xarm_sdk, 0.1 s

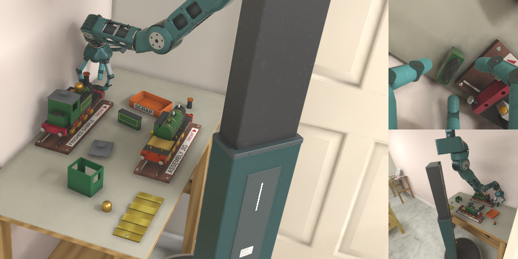R 537 203 58, 0 0 -100, -79 61 0, 67, tips 0 -41 152, 36 21 152, -37 21 152. Base. Camera -1131 908 1013, 70 -48 -52, -50 -86 12
arm.set_servo_cartesian([537.2, 202.8, 57.7, 179.9, 0.1, -127.7])
arm.set_gripper_position(385)
arm.move_thumb(0.0, -41.2, 152.4)
arm.move_index(36.2, 20.9, 152.2)
arm.move_middle(-36.7, 21.2, 152.4)
base.move(0.0, 0.0, 0.0)

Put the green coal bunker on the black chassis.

arm.set_servo_cartesian([536.6, 203.9, 41.3, 179.9, 0.1, -127.7])
arm.set_gripper_position(257)
arm.move_thumb(0.0, -28.9, 152.4)
arm.move_index(25.9, 14.7, 152.2)
arm.move_middle(-26.4, 15.0, 152.4)
base.move(0.2, 0.0, 0.0)
